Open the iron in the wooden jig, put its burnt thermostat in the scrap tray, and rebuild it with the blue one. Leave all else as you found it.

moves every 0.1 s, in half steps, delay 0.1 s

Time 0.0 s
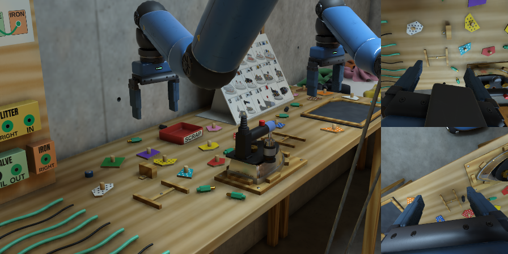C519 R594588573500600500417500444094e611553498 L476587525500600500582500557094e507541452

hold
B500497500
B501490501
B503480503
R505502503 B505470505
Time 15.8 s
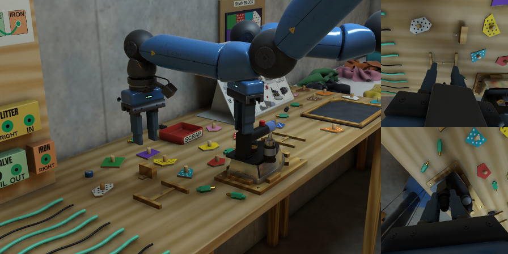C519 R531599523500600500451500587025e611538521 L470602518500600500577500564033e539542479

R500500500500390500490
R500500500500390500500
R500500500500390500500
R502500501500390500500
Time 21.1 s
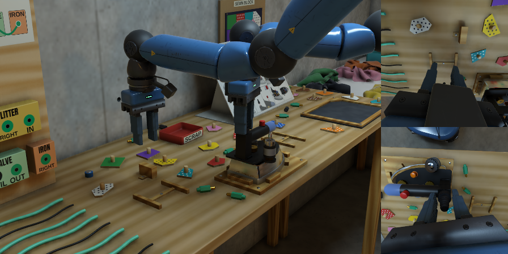C519 R531598523500600500445500417034e610538520 L470602518500600500577500564033e539542479

R500500500499610502500
R501500498500610500500
R501498498500610500500
R500498500500610500500
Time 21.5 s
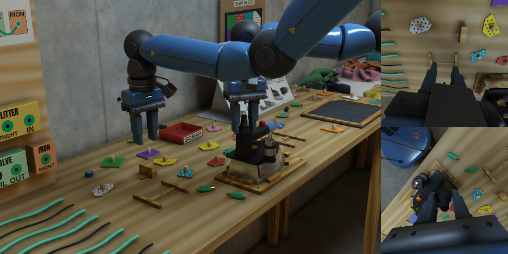C519 R531598523500600500401500486034e611538521 L470602518500600500577500564033e539542479

R500500500500610500500
R500500500500610500500
R500500500500610500484
R500500500500610500500
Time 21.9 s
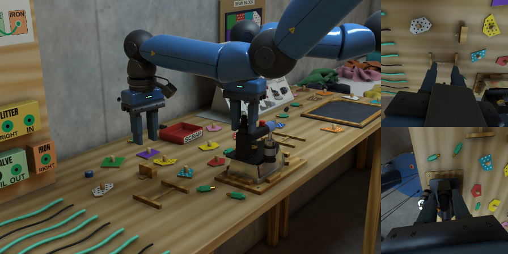C519 R531598523500600500423500564034e611538521 L470602518500600500577500564033e539542479

R501500498500594500500
R501498498500518500500
R500498500500434500500
R502500501500398500500
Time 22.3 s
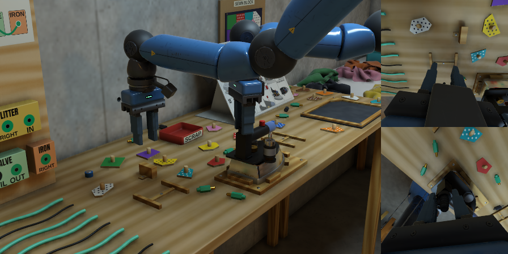C519 R531598523500600500467500594034e611538521 L470602518500600500577500564033e539542479

R502500501500390500500
R500500500500390500500
R500498500500390500500
R500498500500390500500
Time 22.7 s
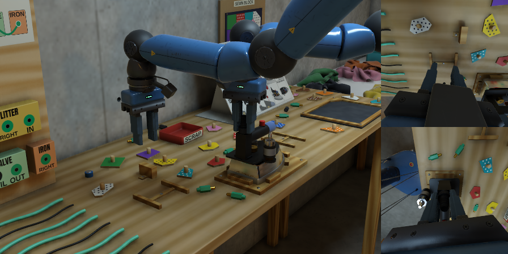C519 R531598523500600500409500541024e611538521 L470602518500600500577500564033e539542479

R501498498500390500492
R501498498500390500500
R501498498500388500500
R503498499500390500500
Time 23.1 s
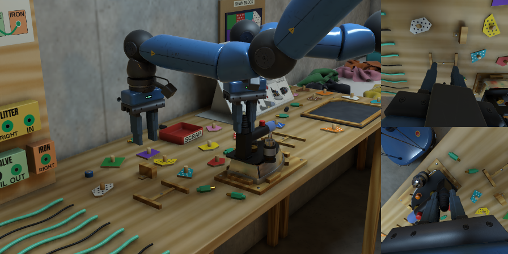C519 R530598523500600500408500460024e611538520 L470603518500600500577500564033e539542479

R503498499500390500500
R503498499500390500500
R503498499500390500500
R503498499500390500500
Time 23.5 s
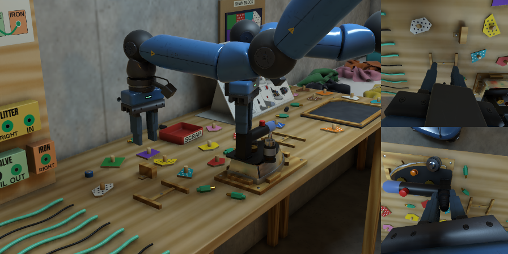C519 R530598523500600500469500405024e611538520 L469603518500600500577500564033e539542479

R502498501500390500500
R502498501500390500500
R502498501500390500500
R502498501500390500500
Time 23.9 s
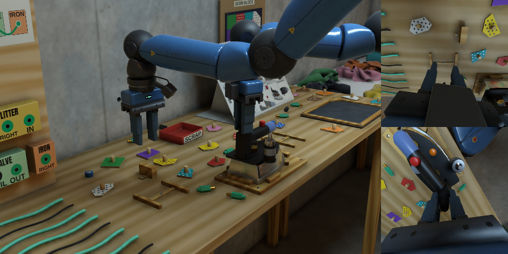C519 R530598523500600500549500413024e611538521 L470603518500600500577500564033e539542479

R502498501500390500500
R502498501500390500500
R502498501500390500500
R502498501500390500500
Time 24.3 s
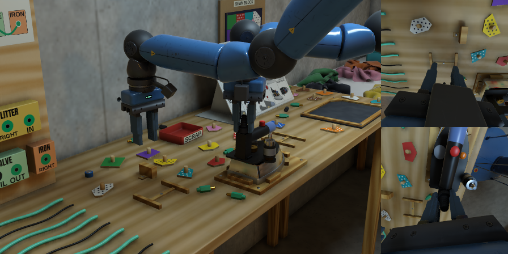C519 R531598523500600500598500478024e611538521 L470603518500600500577500564033e539542479

R501498503500390500500
R501498503500390500500
R501498503502390501500
R501498503500390500500
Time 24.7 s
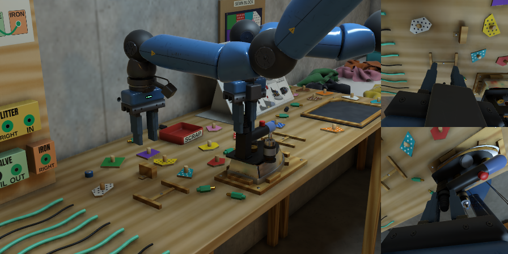C519 R531598523500600500581500558024e611538521 L470602518500600500577500564033e539542479

R499498502500396500510
R499498502502436501500
R499498502500478500500
R500500500500496500500
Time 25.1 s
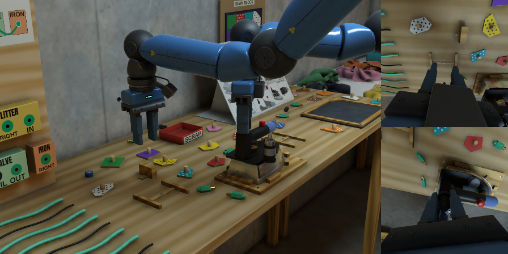C519 R531598523500600500526500597033e611538521 L470602518500600500577500564033e539542479

hold
R501500498
hold
hold
hold
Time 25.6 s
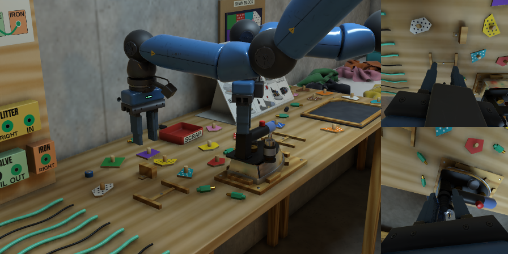C519 R531598523500600500524500597034e611538521 L470602518500600500577500564033e539542479

R500500500500544500500
R500500500500588500500
R500498500499602502500
R501498498499602502500
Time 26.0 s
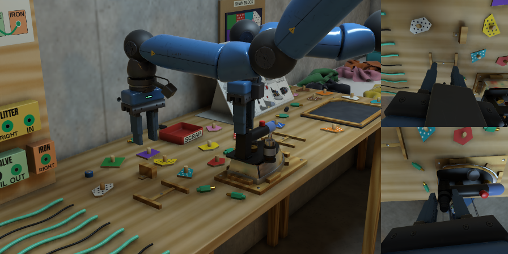C519 R530598523500600500562500579034e610538520 L470602518500600500577500564033e539542479

R503500499500602500500
R501500498500602500500
R500500500498602499500
R500500500498602499500
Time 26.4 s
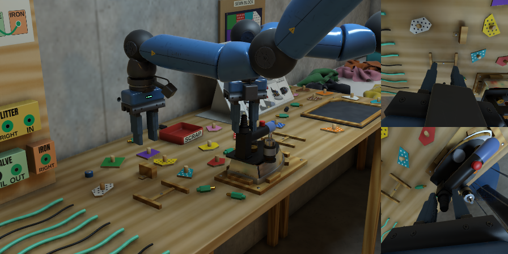C519 R531598523499600500599501513034e611538520 L470602518500600500577500564033e539542479

R500498500501604498500
R500498500501604498500
R500498500500602500500
R502500501500602500500
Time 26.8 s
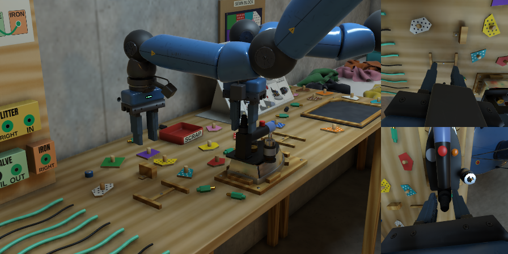C519 R531598523500600500579500439034e610538521 L470602518500600500577500564033e539542479

R503500499500602500500
R500500500500602500500
R500500500500604500500
R500498500500604500500
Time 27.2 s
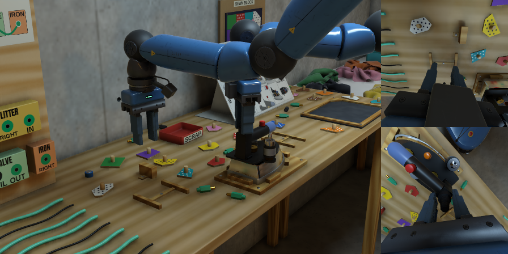C519 R531598523500600500513500401034e611538521 L470602518500600500577500564033e539542479

R501498498500602500500
R501500498500602500500
R500500500500602500500
R500500500500602500500
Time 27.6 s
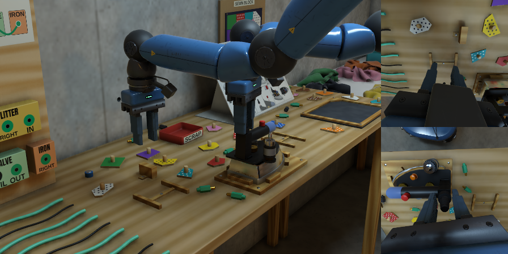C519 R531598523500600500440500420034e611538521 L470602518500600500577500564033e539542479

R500498500500602500500
R500500500500604500500
R500500500500604500500
R502500501500602500500
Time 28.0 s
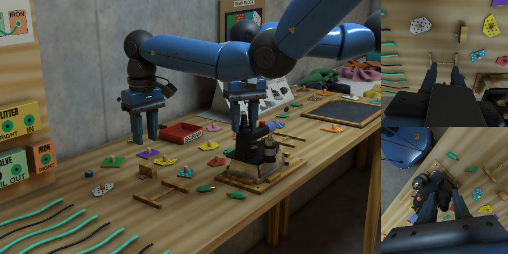C519 R531598523500600500401500486034e610538521 L470602518500600500577500564033e539542479

R502498501500602500500
R501498498500602500500
R501500498500602500500
R500500500500602500484
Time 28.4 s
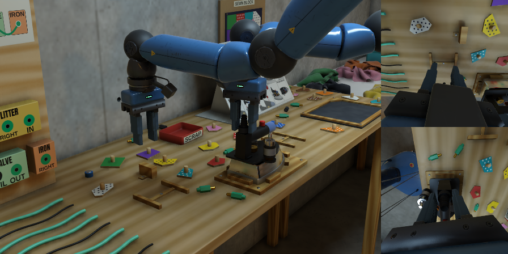C519 R531598523500600500420500560034e611538521 L470602518500600500577500564033e539542479

R500500500500604500500
R500498500500590500500
R500498500500514500500
R500500500500432500500
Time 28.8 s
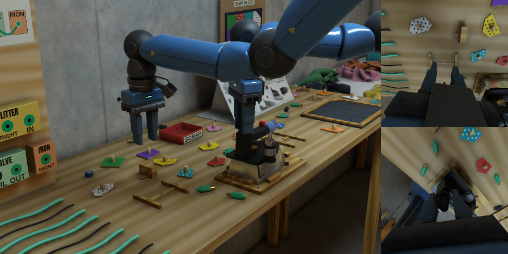C519 R531598523500600500472500596029e611538521 L470602518500600500577500564033e539542479

R500500500500396500500
R500500500500390500500
R500500500500390500491
R500500500500390500500
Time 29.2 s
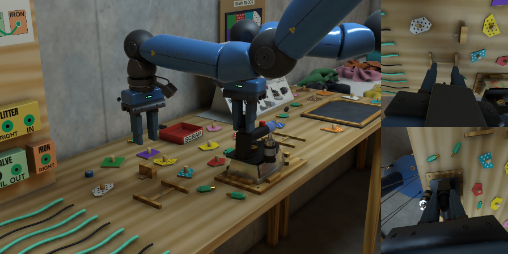C519 R531598523500600500414500551025e610538521 L470602518500600500577500564033e539542479

R500500500500390500500
R500500500499390502500
R502500501499388502500
R502500501500390500500
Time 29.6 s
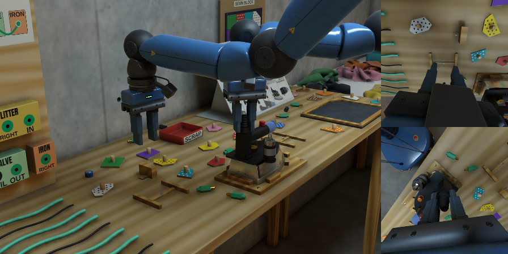C519 R531598523500600500405500470025e610538521 L470602518500600500577500564033e539542479

R502500501500390500500
R500500500500390500500
R502500501500390500500
R502500501499390502500
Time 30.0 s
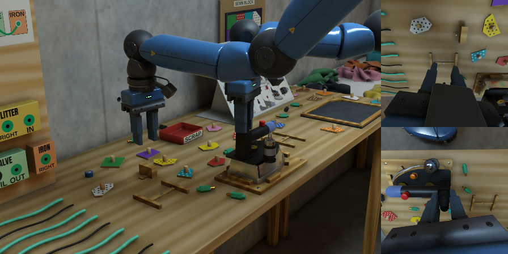C519 R530598523500600500458500409025e610538521 L470602518500600500577500564033e539542479

R502500501500390500500
R502500501500390500500
R502500501500388500500
R502500501500390500500
